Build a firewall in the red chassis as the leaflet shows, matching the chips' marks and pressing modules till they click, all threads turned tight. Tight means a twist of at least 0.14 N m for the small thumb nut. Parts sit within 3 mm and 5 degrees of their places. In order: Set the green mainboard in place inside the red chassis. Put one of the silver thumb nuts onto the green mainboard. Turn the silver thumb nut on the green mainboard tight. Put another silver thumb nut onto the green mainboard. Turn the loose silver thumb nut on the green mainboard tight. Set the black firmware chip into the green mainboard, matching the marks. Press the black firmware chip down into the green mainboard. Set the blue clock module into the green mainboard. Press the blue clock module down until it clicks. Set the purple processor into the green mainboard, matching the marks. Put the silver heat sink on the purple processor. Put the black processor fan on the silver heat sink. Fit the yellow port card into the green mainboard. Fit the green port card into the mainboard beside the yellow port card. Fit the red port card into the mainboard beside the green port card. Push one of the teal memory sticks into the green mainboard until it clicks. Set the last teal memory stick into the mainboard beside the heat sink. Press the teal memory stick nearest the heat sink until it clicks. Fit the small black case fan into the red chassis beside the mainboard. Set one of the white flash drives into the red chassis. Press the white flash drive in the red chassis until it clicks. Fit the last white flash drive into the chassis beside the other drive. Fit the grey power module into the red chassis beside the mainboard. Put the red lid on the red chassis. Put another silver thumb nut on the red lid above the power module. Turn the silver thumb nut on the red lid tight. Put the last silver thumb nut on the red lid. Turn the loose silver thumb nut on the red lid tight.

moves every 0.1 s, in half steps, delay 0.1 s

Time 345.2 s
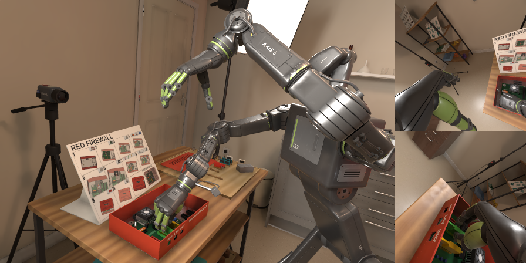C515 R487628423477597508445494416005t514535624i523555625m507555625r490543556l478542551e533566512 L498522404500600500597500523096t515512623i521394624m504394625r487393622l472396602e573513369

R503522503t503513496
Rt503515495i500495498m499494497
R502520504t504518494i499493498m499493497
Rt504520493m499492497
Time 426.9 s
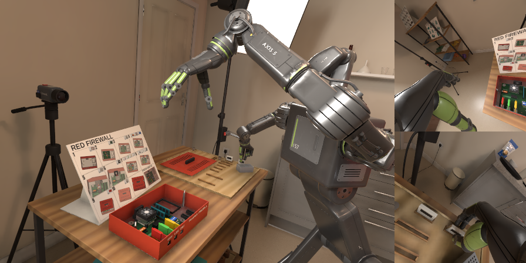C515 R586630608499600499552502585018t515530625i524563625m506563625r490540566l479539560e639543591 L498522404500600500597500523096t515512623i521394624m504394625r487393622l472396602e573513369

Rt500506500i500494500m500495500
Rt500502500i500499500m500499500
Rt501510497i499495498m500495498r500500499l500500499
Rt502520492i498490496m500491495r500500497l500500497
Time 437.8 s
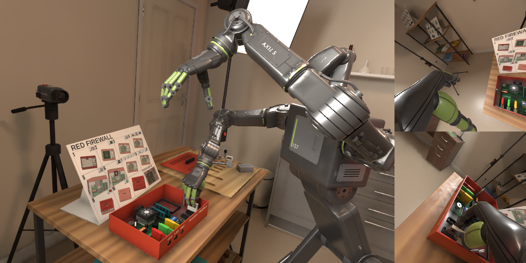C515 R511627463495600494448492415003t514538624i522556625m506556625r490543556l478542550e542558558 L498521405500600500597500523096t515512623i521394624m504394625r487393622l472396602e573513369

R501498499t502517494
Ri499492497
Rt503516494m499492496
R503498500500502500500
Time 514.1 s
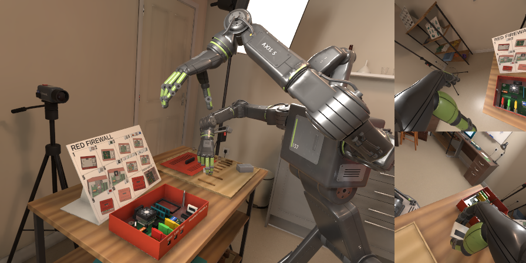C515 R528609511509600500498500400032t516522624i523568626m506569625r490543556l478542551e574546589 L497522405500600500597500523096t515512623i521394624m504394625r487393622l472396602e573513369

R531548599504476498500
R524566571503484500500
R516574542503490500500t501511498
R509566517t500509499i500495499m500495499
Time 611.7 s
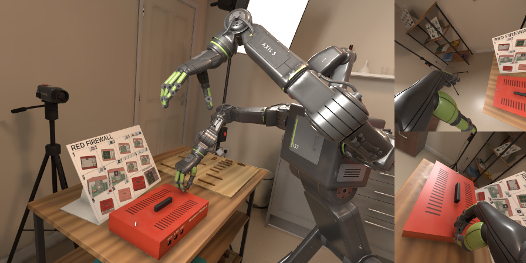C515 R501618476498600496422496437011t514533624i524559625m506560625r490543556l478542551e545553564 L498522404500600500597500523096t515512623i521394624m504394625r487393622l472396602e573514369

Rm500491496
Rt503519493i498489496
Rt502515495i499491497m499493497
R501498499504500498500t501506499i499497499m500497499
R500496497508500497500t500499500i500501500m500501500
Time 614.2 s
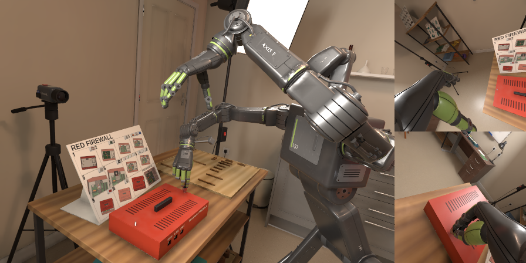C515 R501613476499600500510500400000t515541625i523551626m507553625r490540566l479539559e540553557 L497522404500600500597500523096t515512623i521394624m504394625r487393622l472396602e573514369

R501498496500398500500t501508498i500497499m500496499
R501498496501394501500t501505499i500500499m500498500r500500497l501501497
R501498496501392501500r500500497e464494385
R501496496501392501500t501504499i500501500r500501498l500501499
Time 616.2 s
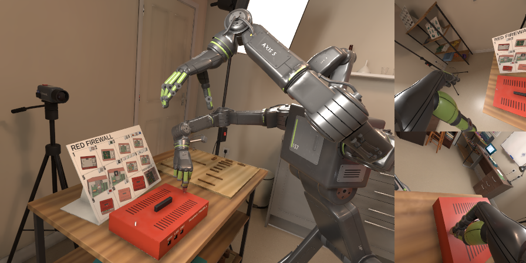C515 R500614476499600499509500400000t513541625i523547624m506550624r490541560l479540554e542556559 L498522404500600500597500523096t515512623i521394624m504394625r487393622l472396602e573514369

R509510502499576499500r500501499e518478533
R509510502500572497500t502508498m499498500r500500501l500500501e516508521
R508510500500572497500r500500502l500499502e515526514
R508510500500574500500r500499503
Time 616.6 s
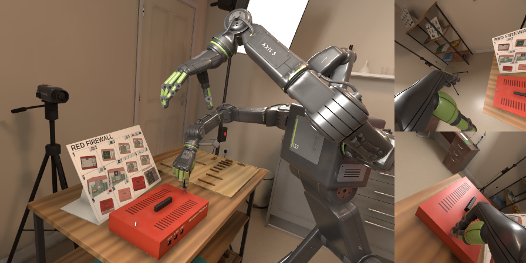C515 R501614476499600500455499411000t513541625i523547624m506550624r490542559l479541553e546555565 L498522404500600500597500523096t515512623i521394624m504394625r487393622l472396602e573514369

R508510500500578500500t502508498l500499502
R507510498499584499500t502507498
R507510498499592499500
R507510495499604499500r500500501l501500501
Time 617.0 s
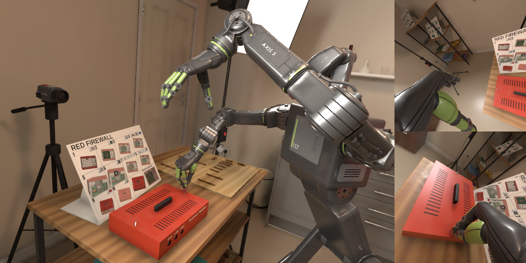C515 R501614476499600500413499451000t513541625i523547624m506550624r490541561l478540556e544560560 L498522404500600500597500523096t515512623i521394624m504394625r487393622l472396602e573514369

R507510495499614499500e464538415
R505508494497618500500e465536400
R505504494500596500500e474530411
R505496494500550500500
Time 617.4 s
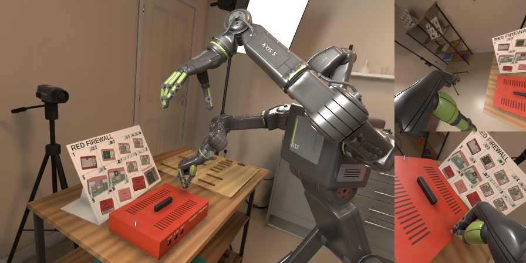C515 R501614475499600500405499530000t513541625i523547625m506549624r490541562l479540556e537567542 L497522404500600500597500523096t515512623i521394624m504394625r487393622l472396602e572514369

R506492497500494500500
R503494500499436501500i500501500
R500496506499398501500t502506498r500500501e529468592
R502496507499384501500l500500501
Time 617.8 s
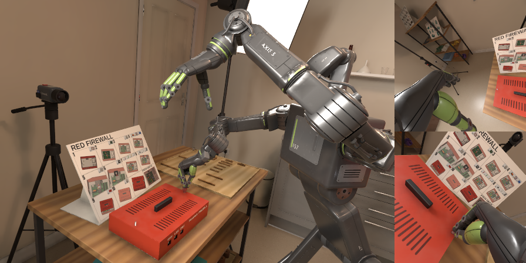C515 R502614475500600500401500511000t513541625i523547625m506550625r490541562l479540556e540564551 L497522404500600500597500523096t515512623i521394624m504394625r487393622l472396602e573514369

R503496506499386501500t502507498
R501496501499398501500t502508498e522446556
R500496500499406499500r500500499l500500499e504422531
R500496500499418499500e495420512
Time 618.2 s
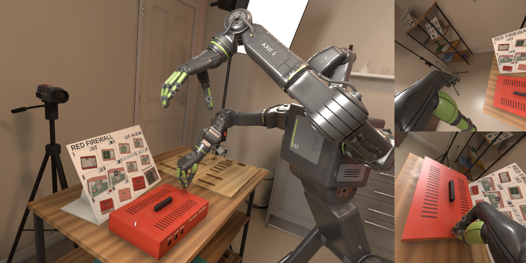C515 R502614476499600501423500436000t513541625i523547625m506550625r490541563l479540557e545553564 L498522405500600500597500523096t515512623i521394624m504394625r487393622l472396602e573514369

R500494500497430500500t502506498e491440498
R497494500497438500500
R497496500499438501500r500500501l500500501
R500498500499434501500t502507498e488514481
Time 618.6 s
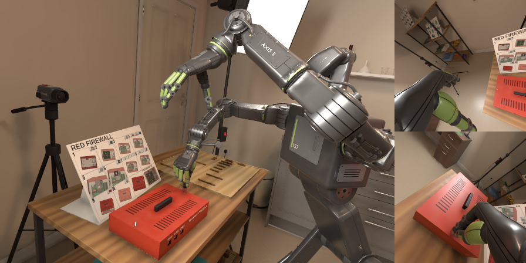C515 R501613476499600500465500406000t514541625i523547625m506550625r490541562l479539556e543546563 L497522404500600500597500523096t515512623i521394624m504394625r487393622l472396602e573514369

R501496499500432500500t502508498
R500496497500430500500r499500500l501500500
R500498497500416500500
R500498497500398500500t502506498e463518419
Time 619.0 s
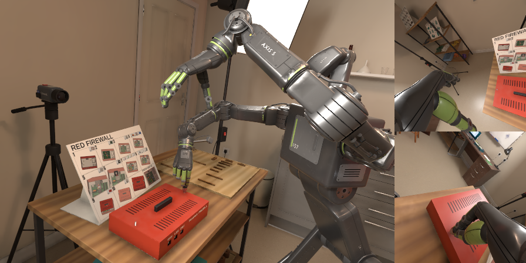C515 R500613476499600500516500401000t514541625i523548625m506550625r490541563l479539557e539551555 L497522404500600500597500523096t515512623i521394624m504394625r487393622l472396602e573514369

R501498496500386500500t502504498i501502500m501499499
R501498496501382501500t502503499m501500500r500500501l500500501
R501498496501382501500t502504499m500499500e469500374
R503498497503382500500t501505499
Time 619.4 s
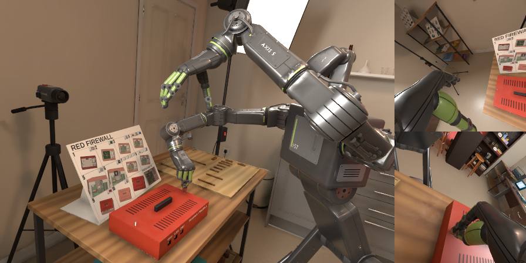C515 R500613475499600498584500446000t514541625i523548625m507551625r490541564l479539558e531552532 L497522404500600500597500523096t515512623i521394624m504394625r487393622l472396602e573514369

R503496497504384501500t501504499
R503498497503384503500i501503501e497486405
R503496500503418503500t501503499r500500501
R501496501504464501500m500499499l500500501
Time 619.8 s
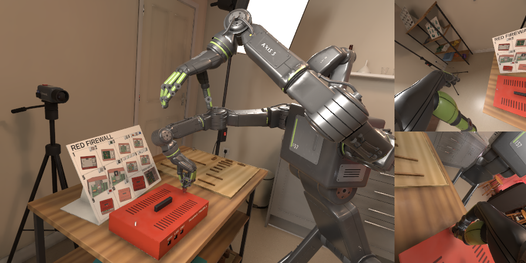C515 R501613474500600498596500527000t514541625i524548625m506550626r490541564l479539558e529550514 L497522404500600500597500523096t515512623i521394624m504394625r487393622l472396602e573514369

Rt501503499
Rt501504499i500501500
Rl501500500
Rr500500499l501500499
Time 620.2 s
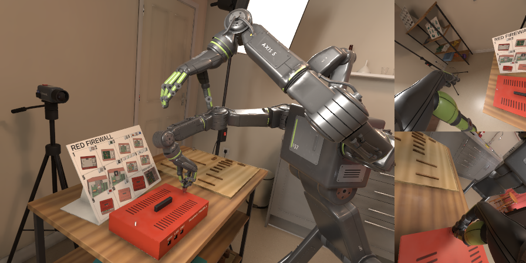C515 R500613474500600499594500534000t514541625i524548625m506551625r490541565l478539559e530550513 L497522404500600500597500523096t515512623i521394624m504394625r487393622l472396602e573514369

R503498503
hold
hold
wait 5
R503508503
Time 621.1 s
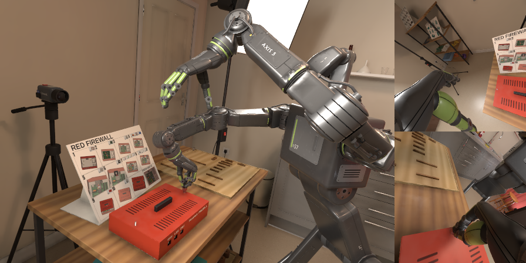C515 R500613475500600500594500534000t514541625i523548625m506551625r490541564l479539558e530550513 L497522404500600500597500523096t515512623i521394624m504394625r487393622l472396602e573514369

R503514503499508501500
R503512503499546501500
R500512503500588500500t501507498i500501500m500498500e504516549
R500512503500608500500t501509497i500501500r500500499l500500499e505514575
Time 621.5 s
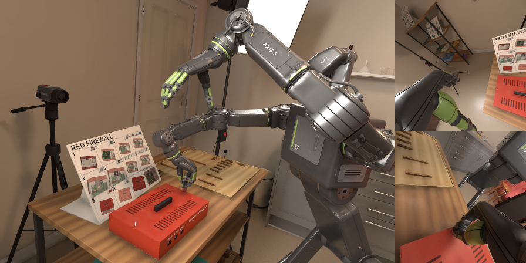C515 R500614475499600499600501501000t514541625i523547625m506550624r490541564l479539558e530552519 L498522404500600500597500523096t515512623i521394624m504394625r487393622l472396602e573514369

R502512504500614500500t502509497i500500499m500498499r500500498l500500498e511512600
R502512504499616499500e520512611
R503510506499614499500t502509497r500500498e529508613
R503510506500614500500l500501499e536502609
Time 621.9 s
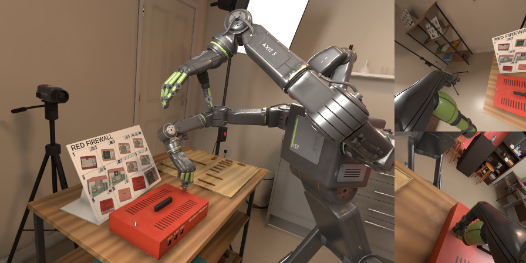C515 R500614475499600500568500427000t514541625i523547624m506550624r490541562l479539556e533552542 L498522404500600500597500523096t515512623i521394624m504394625r487393622l472396602e573514369

R504510504500612500500e540492599
R504510504499600501500r500501499e537484581
R504510504497586500500l501500499e528474555
R506510503499578499500e520468537
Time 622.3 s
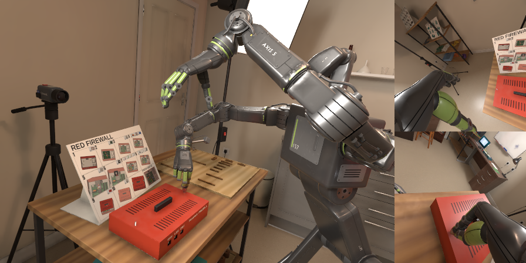C515 R501614476499600499500499400000t513541625i523546624m506550624r490541561l478540555e541548559 L498522404500600500597500523096t515512623i521394624m504394625r487393622l472396602e573514369

R506510503501568499500e511462521
R506510503500560500500e506470508
R507510501499558499500e506496508 Le500500500
R507510501500558497500e507530510 Le500500500
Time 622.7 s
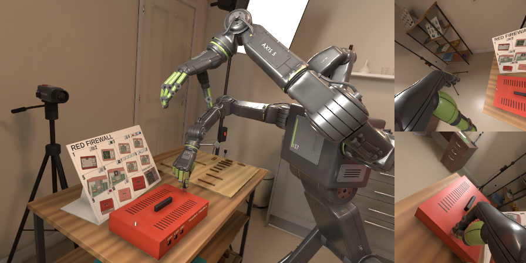C515 R501614476498600499455499411000t513541625i523546624m506550624r490541561l479540555e543542563 L498522404500600500597500523096t515512623i521394624m504394625r487393622l472396602e573514369

R508510500501564499500e509558508
R508510500500572500500t502510497m500497500r500500499e507574498
R507510498500580500500e504586484
R507510498499594499500e490576458
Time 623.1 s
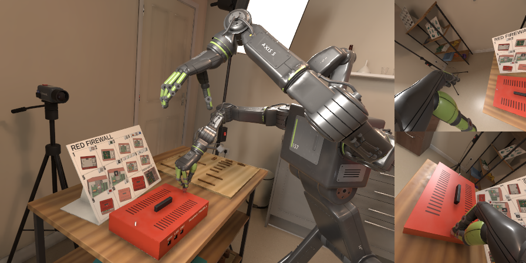C515 R501614476498600500416499445000t513541625i523546624m506549624r490541560l479540555e544556563 L498522404500600500597500523096t515512623i521394624m504394625r487393622l472396602e573514369

R506510497499608499500t502508498i500501500m500498500e475558433
R506510497499614499500r500500501l500500501e465544411
R507508495501604499500t502508498i500501500m500499500e466534407
R507500495501562499500r500500502
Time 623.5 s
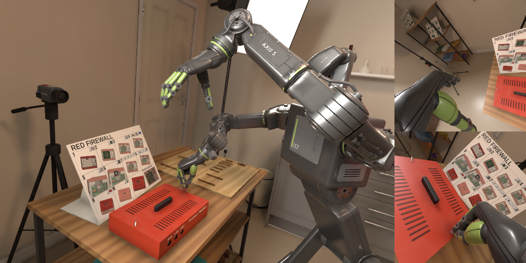C515 R501614476499600500402499521000t513541625i523547624m506549624r490541561l479540555e538565547 L497522404500600500597500523096t515512623i521394624m504394625r487393622l472396602e573514369

R506494497500510500500t502507498l500500501
R503494503500452500500i500501500
R503496506500406500500r500500501l500499501
R503496506500388500500e536464588
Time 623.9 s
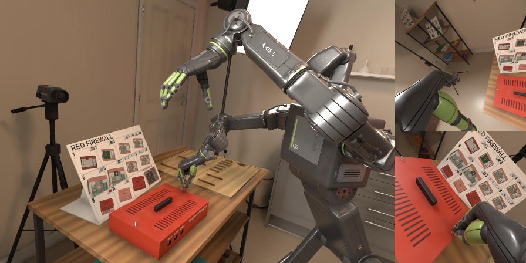C515 R502614475500600500400500494000t514541625i523547625m506550625r490541562l478540556e541563553 L497522404500600500597500523096t515512623i521394624m504394625r487393622l472396602e573514369

R502496504500390500500
R499496501499402501500
R500496500499414501500t502507498e510456528
R500496500500422500500e496444510
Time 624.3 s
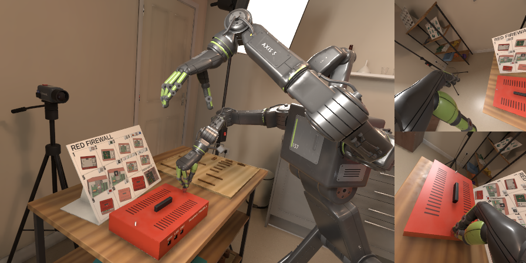C515 R502614476499600501430500428000t514541625i523547625m506550625r490541563l478539557e545555564 L497522404500600500597500523096t515512623i521394624m504394625r487393622l472396602e573514369

R499496501500428500500
R497496500497432500500
R499496501497432500500
R500496500499430501500e480504471
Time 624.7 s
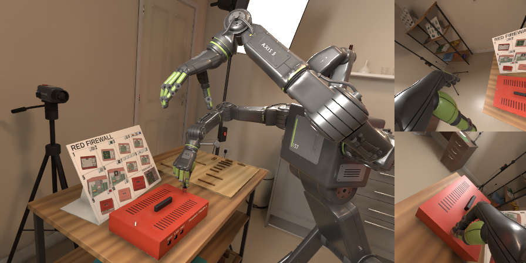C515 R501614476499600500476500403000t514541625i523547625m506550625r490541563l478539557e544551563 L497522404500600500597500523096t515512623i521394624m504394625r487393622l472396602e573514369

R500496497500426500500
R500496497500422500500
R503498497500414500500t502506498i500502500m500499499
R500500497501398501500t502504499i501502501m500499500r500500501l501500501e461508412
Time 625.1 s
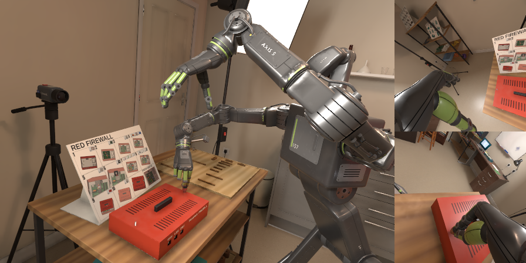C515 R501614476499600499533500406000t514541625i523547625m506550625r490541563l478539557e539554554 L497522404500600500597500523096t515512623i521394624m504394625r487393622l472396602e573514369

R498498496501386501500
R500496494501384501500t501504499i501502500
R503498494503384500500
R503498497503382500500t500503499m500499499r500499501l500500501e484486379
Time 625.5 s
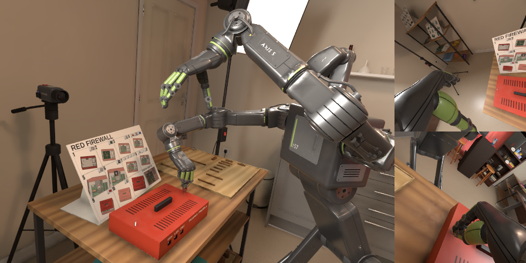C515 R500614475500600498593500463000t514541625i524548625m506551626r490541564l479539558e531555530 L497522404500600500597500523096t515512623i521394624m504394625r487393622l472396602e573514369

R504496498503382503500
R501496499503384503500
R503502500504408501500
R501510501504454501500
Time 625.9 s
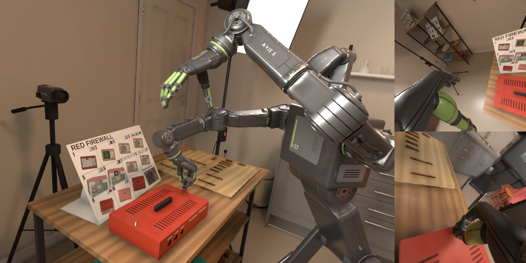C515 R501614474500600499591500541000t514541625i523548625m507551625r490540565l479539558e530552513 L498522404500600500597500523096t515512623i521394624m504394625r487393622l472396602e573514369

R500512503501514501500e503504494
R499512504500572503500t501506498i500501500m500498500e500510524
R500512506501606501500t502509497i500500499m499497499r500501499l500500499e501518555
R499512507500618500500r500501498l500500498e507520587
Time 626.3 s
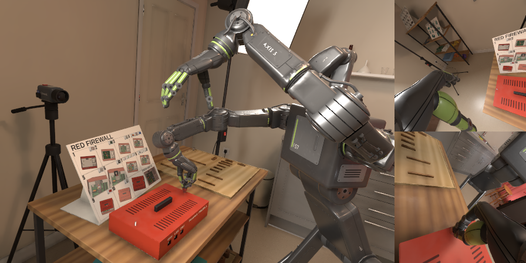C515 R501614475500600499600500503000t514540625i523547624m506550624r490540564l479539558e530553518 L498522404500600500597500523096t515512623i521394624m504394625r487393622l472396602e573514369

R499512507500618500500e514522606
R502512507501620501500r500500498l500501498
R502510507501620501500
R503510508500620500500i500501500r500500498
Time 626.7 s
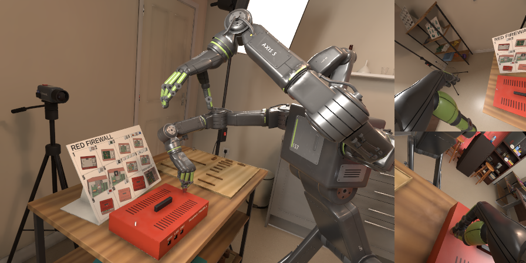C515 R500614475499600500567501426000t513541625i523546624m506550624r490541562l478540556e534556543 L498522404500600500597500523096t515512623i521394624m504394625r487393622l472396602e573514369

R505510507499612499500e542498599
R506510505499600499500e537486578
R506510505499592499500t503510497l501500499e532480562
R507510504499582499500
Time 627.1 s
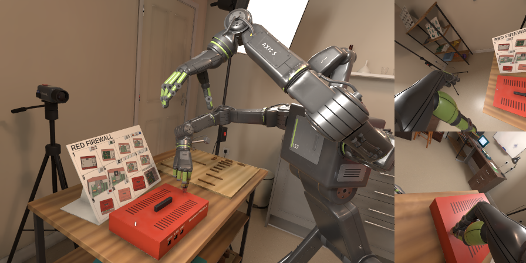C515 R500614476499600499497499400000t513541625i523546624m506550624r490541561l478540555e542553560 L498522404500600500597500523096t515512623i521394624m504394625r487393622l472396602e573514369

R507510504500574500500
R509510502501570499500r499501499e511494515
R509510502500568497500e509506511
R510510501499570499500
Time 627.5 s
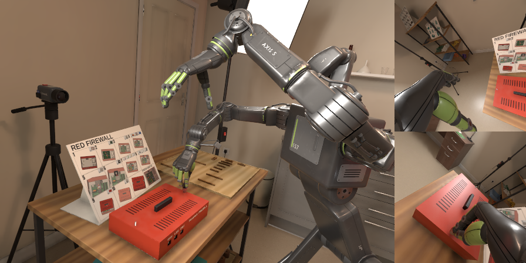C515 R501614476499600500448499415000t513541625i523547624m506550624r490541560l479540555e545551564 L497522404500600500597500523096t515512623i521394624m504394625r487393622l472396602e573514369

R510510501499572499500
R508510500499574499500
R508510497499588499500l500500499
R508510497499604499500e469534439
